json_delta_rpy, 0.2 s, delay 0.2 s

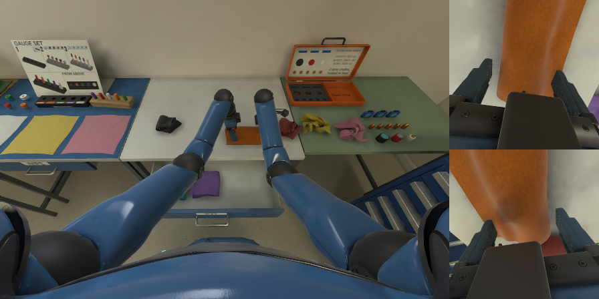R 663 -211 837, 7 -24 -97, 100 0 7, 93. L 661 -51 836, 6 -24 -97, -100 0 -6, 93. Base. Head 0 56. Camera 102 0 1499, 56 0 -83, 0 -100 0

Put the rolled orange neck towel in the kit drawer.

{"right": {"position": {"x": -0.1, "y": 0.0, "z": -1.8}}, "left": {"position": {"x": -0.1, "y": -0.1, "z": -2.2}}}
